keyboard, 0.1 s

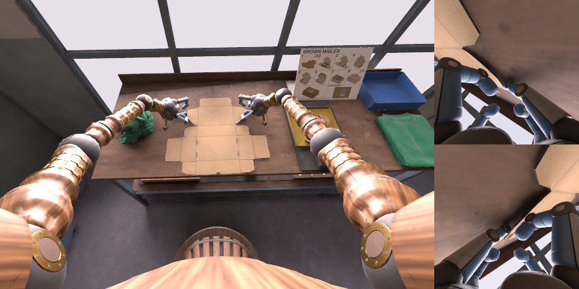R 159 896 785, -62 72 31, -65 -69 32, 13, tips 0 1 178, 34 0 132, 0 34 132, -34 0 132. L -196 895 763, 58 72 38, -60 69 -40, 14, tips 0 -1 178, 34 0 132, 0 -34 132, -34 0 132. Base. Head -2 59. Camera 909, 0 86 52, 100 0 0

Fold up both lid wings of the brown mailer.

R> z3 thumb 0 -1 1 L> r1 z2
